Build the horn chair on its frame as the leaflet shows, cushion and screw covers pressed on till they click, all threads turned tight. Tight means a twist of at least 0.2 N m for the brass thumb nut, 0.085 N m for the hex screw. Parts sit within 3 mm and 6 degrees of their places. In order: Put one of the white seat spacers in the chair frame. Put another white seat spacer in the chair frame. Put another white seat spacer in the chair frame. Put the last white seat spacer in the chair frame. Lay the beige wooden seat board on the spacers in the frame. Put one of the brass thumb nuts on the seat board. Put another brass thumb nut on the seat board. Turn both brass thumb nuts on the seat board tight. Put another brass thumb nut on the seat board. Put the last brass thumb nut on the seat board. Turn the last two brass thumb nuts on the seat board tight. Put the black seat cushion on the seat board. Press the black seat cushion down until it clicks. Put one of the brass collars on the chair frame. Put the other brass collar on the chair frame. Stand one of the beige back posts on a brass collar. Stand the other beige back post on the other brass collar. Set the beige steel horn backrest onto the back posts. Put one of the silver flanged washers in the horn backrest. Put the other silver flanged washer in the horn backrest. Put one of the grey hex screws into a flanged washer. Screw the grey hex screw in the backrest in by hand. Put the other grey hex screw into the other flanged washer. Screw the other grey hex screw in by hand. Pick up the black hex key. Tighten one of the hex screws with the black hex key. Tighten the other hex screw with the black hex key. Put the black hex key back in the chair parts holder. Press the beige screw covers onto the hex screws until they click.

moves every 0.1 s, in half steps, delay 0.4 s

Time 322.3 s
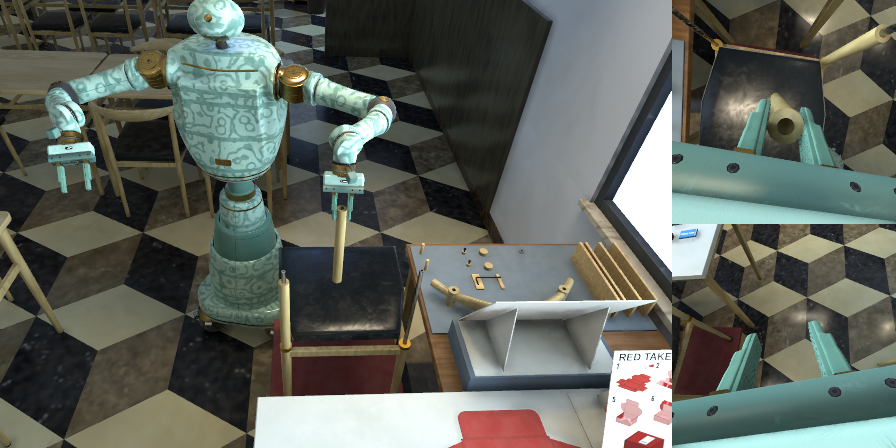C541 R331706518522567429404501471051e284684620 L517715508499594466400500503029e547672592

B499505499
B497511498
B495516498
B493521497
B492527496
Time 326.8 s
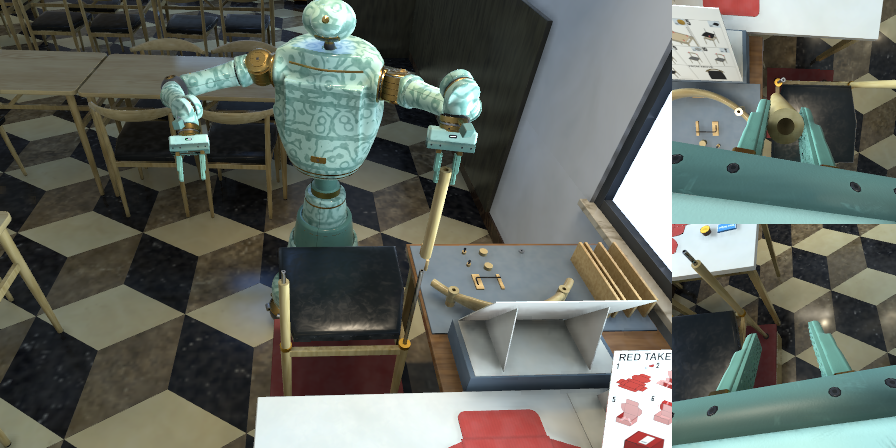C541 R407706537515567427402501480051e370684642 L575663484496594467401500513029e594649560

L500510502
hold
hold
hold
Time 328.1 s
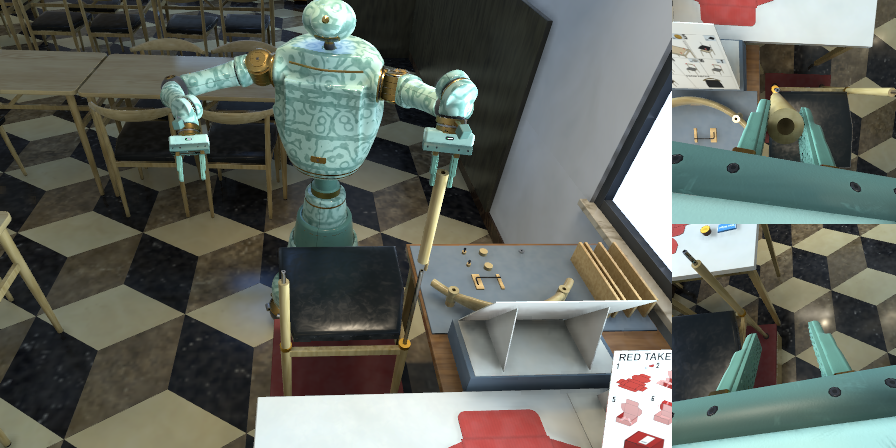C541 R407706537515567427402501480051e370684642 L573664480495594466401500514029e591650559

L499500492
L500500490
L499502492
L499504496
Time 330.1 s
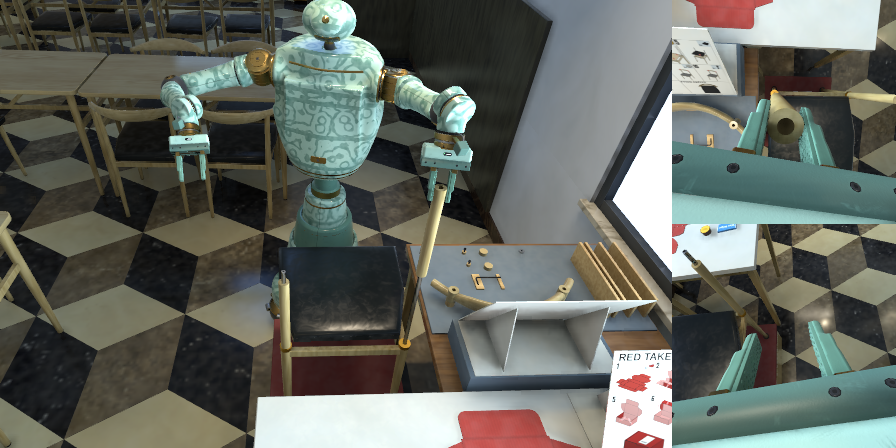C541 R407706537515567427402501480051e370684642 L573671475496594466401500514029e588653557

L502562498502500502500
L500566500
L500572500
L500582500
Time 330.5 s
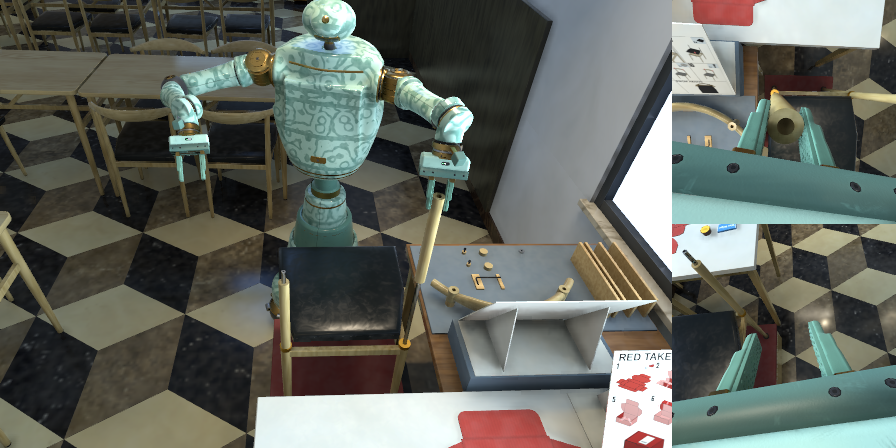C541 R407706537515567427402501480051e370684642 L573681475496594466401500514029e591659557

L500590500
L500592502
L500592502
L500592502
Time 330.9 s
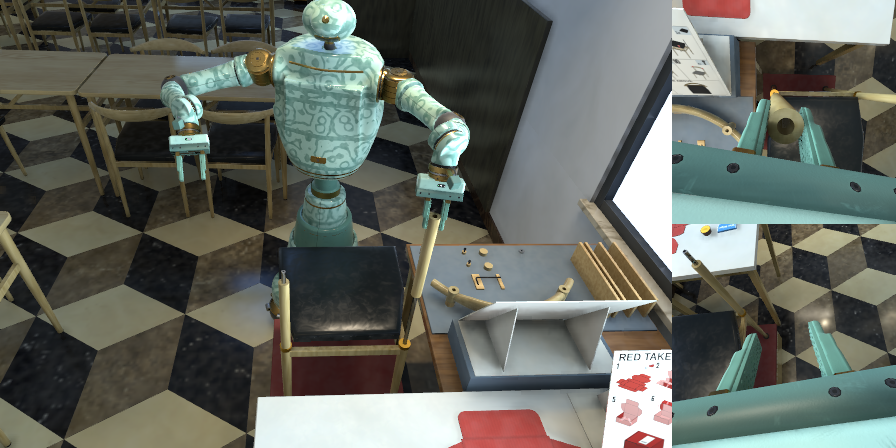C541 R407706537516567427402501480051e370684642 L573697474495594467401500514029e595668558

L500592500
L500590500
L500590500
L500592500
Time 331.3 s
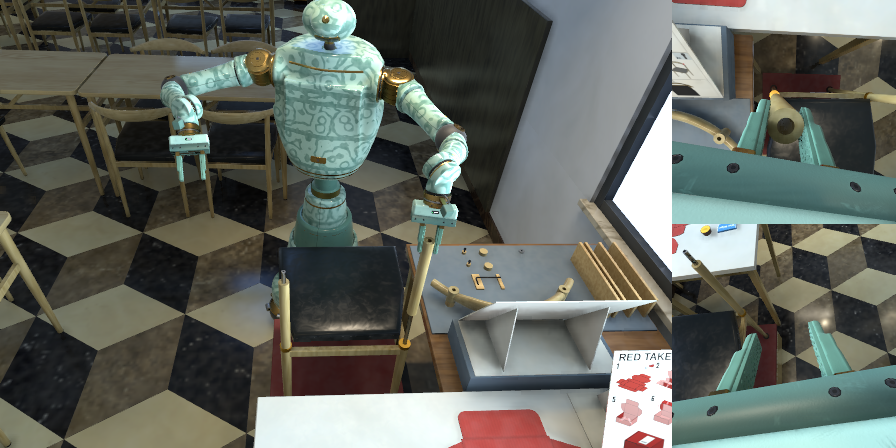C541 R407706537515567427402501480051e370684642 L573718474495594467401500514029e597679560

L500584500
L500568500
L500546500
L500522500
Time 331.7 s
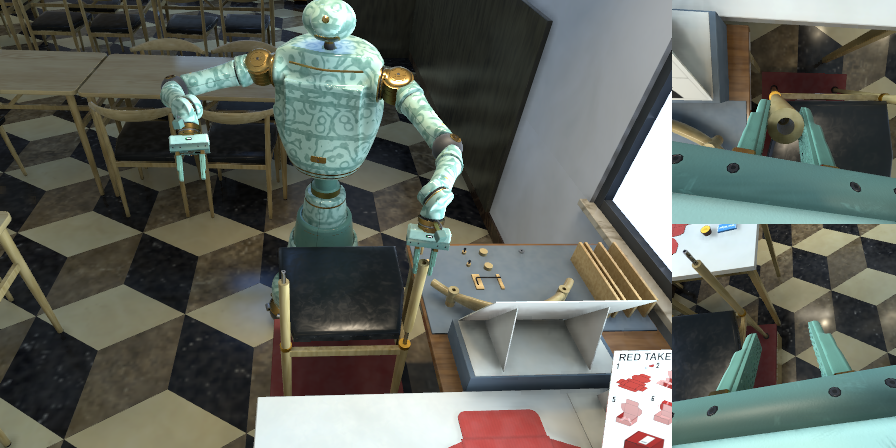C541 R407706537515567427402501480051e370684642 L573738474495594467401500514029e596688562

hold
hold
hold
L500500498
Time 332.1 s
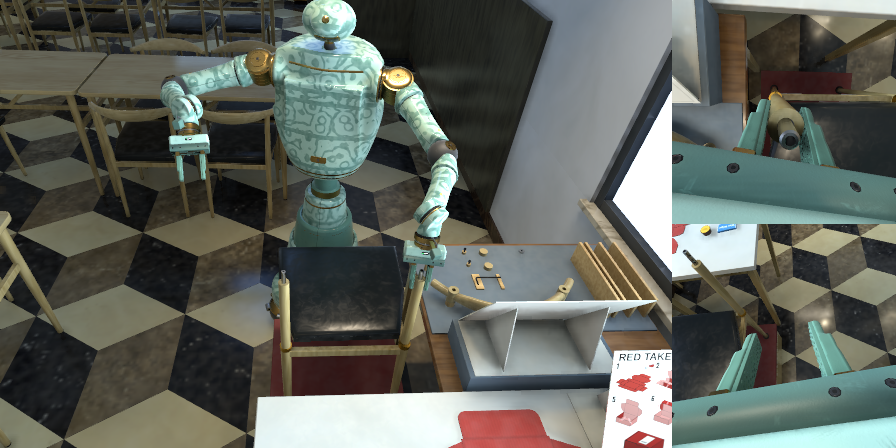C541 R407706537515567427402501480051e370684642 L573749475495594467401500514029e594692562

L500504498
L500508498
L500512498
L500500500
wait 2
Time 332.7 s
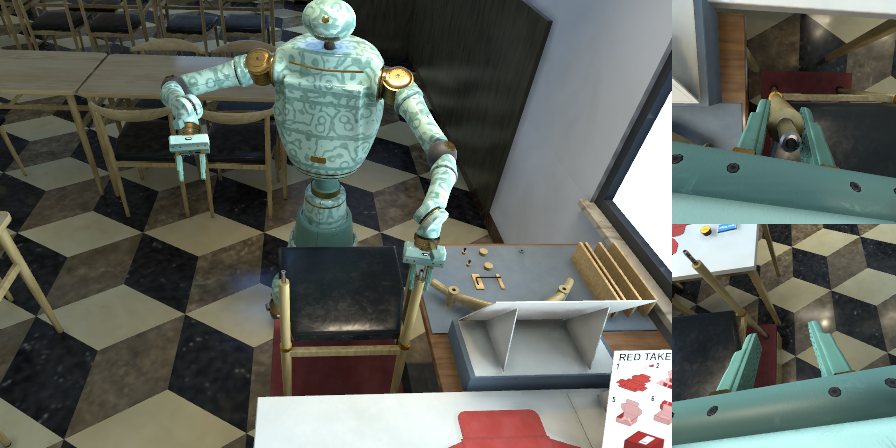C541 R407706537515566427402501480051e370684642 L573750475495594467401500514029e594692562

hold
hold
hold
L500498500
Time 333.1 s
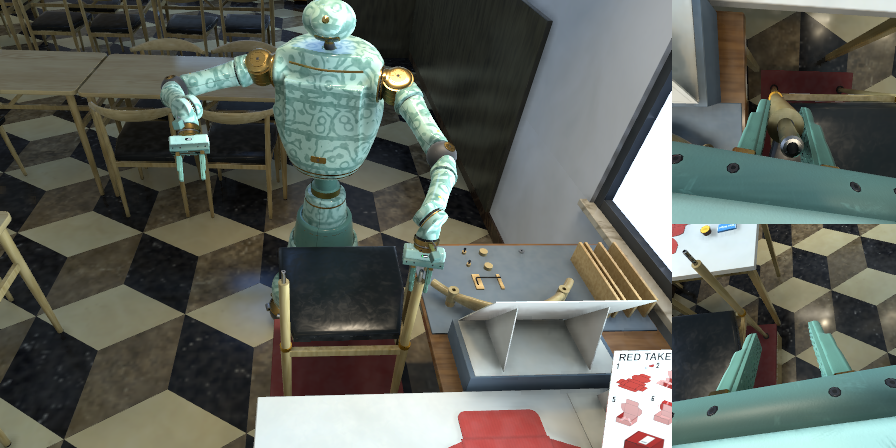C541 R407706537515567427402501480051e370684642 L573751475495594467401500514029e594693562

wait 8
L500500500500500500516
hold
hold
L500498502
R502496500 L500488502
R504486501502500500500 L500462500
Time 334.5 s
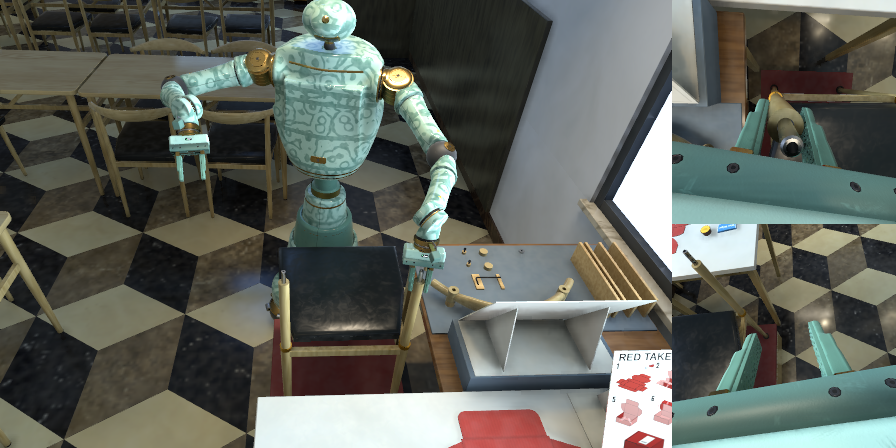C541 R407706537515567427402501480051e370684642 L573751474495594467401500514045e594693562

R509476497506500501505 L500434500
R517474492510500503500 L502416500
R530476488514500504500 L500406500
R539480482516498504500 L494402501500504500500
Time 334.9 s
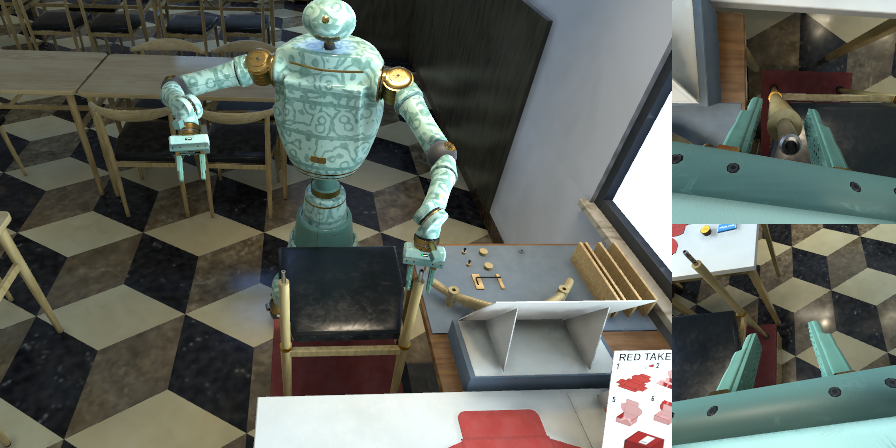C541 R408705537515567427402501480051e370684641 L573747474495594467401500514045e595691562

R548484479516496504500 L479404505500514500511
R550488477510496501500 L450416511500530500500
R552492477506494501500 L421436516498540500500
R550498477504494501500 L402462520496536501500
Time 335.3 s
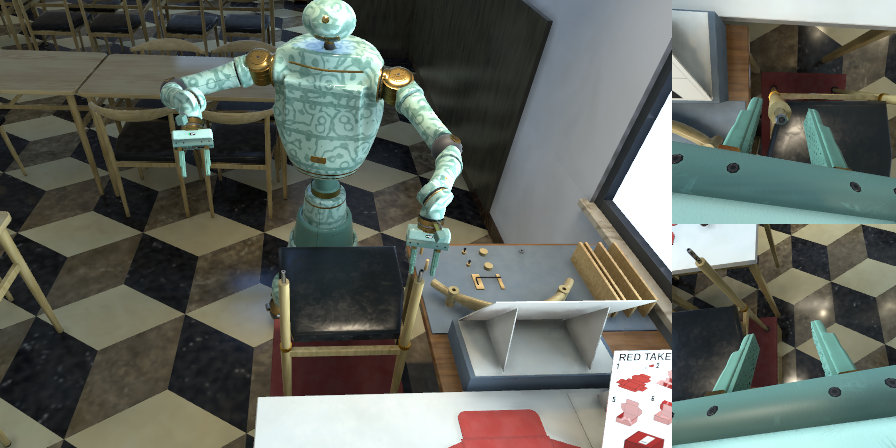C541 R414700534514574434402500479056e373683631 L572728474494594466401500515045e597684561

R546498477502496500500 L394482520496528501500
R541500480 L394498520498518502500
R533500485500498500500 L404504518498510502500
R524500489 L425506515500506502500
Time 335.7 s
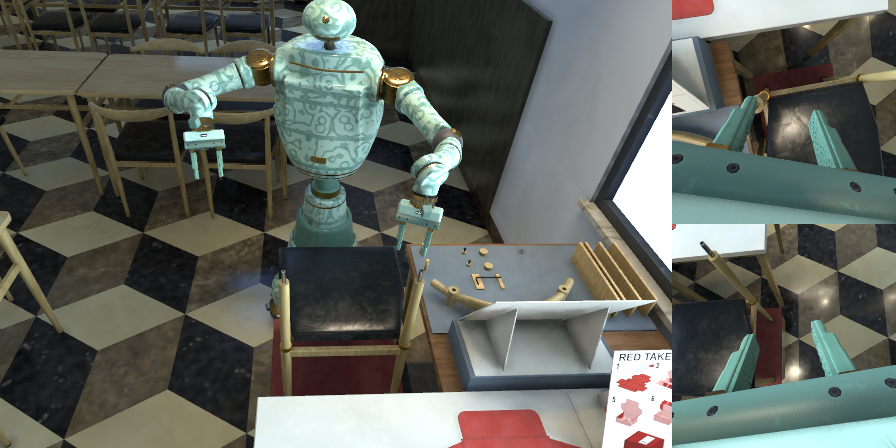C541 R424699529516578439403501476056e379682618 L557714477486593467408500539056e594680559

R517498492 L450506511
L479502505
L496500501
R500500502
